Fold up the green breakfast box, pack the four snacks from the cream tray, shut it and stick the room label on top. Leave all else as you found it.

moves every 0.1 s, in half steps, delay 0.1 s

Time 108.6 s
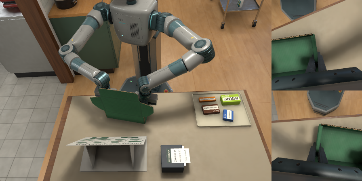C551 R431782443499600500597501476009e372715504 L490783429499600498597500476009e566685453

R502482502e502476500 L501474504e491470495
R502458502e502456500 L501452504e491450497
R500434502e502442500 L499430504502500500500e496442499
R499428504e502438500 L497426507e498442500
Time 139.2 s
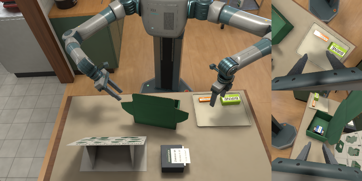C551 R454745437556582486496486401051e379701522 L590756426500600500576500565083e662680472

L572500546502424498500
L574508546500424498500
L578518548500426500500
L584538552500426500500
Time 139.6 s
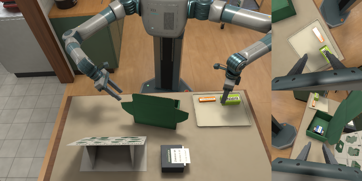C551 R454745436556582486496486401051e379701522 L603757434501600500537499593083e670682482

L588556556500428500500
L574556548500442500500
L546538532500464500500
hold
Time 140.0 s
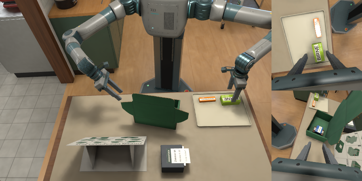C551 R454745437556582486496486401051e379701522 L616765442500600501501499600083e679684496

hold
hold
hold
L500526506500500498496
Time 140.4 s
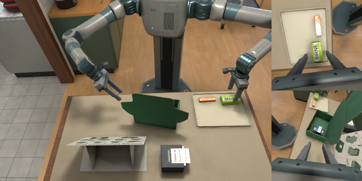C551 R454745436556582486496486401051e379701522 L618766443500600501496499600083e680685499

L500552508
L500574508
L500572504
L500552504
